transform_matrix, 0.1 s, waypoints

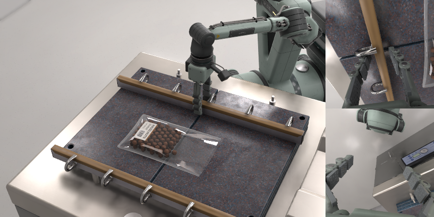R 333 14 176, 0 0 -100, 0 100 0, 116. L 588 513 88, 0 -1 -100, 71 71 0, 46. Camera 955 1591 1049, -17 -74 -65, -96 27 -6
right matrix: -1.000 0.000 0.001 0.333 0.000 1.000 0.003 0.014 -0.001 0.003 -1.000 0.176; gripper: 0.116
left matrix: -0.706 0.708 0.000 0.588 0.708 0.706 -0.006 0.513 -0.004 -0.004 -1.000 0.088; gripper: 0.046

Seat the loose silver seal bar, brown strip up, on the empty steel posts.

left matrix: -0.712 0.702 0.000 0.588 0.702 0.712 -0.006 0.514 -0.004 -0.004 -1.000 0.088; gripper: 0.006
